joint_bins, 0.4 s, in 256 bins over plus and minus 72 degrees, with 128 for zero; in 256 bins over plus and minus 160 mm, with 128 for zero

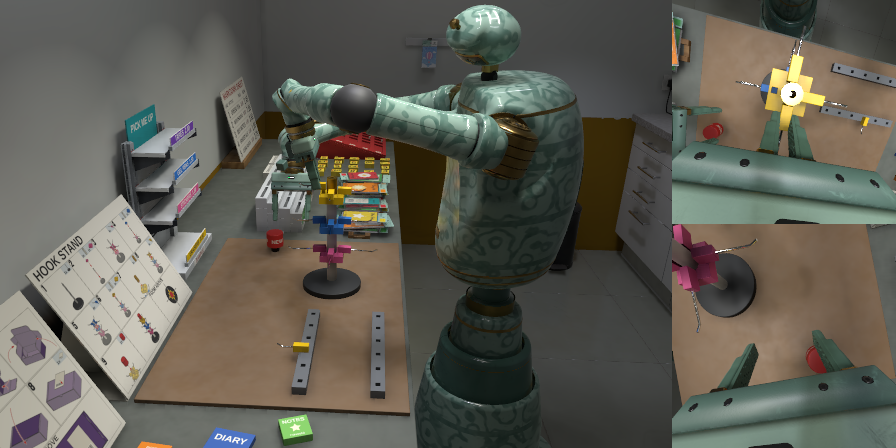R joints 81 35 -87 80 -103 76 -72, 541 -124 933, 0 43 -90, 100 1 0, 77. L joints 113 13 -105 80 156 -108 97, 455 37 1087, -26 0 -97, 1 100 0, 13. Torso joints 355. Base. Camera 327 1412 1549, 5 -92 -38, -100 -6 0

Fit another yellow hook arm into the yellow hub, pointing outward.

128 128 128 128 128 128 128 177 127 128 128 128 127 129 128 0 128 128 128 128
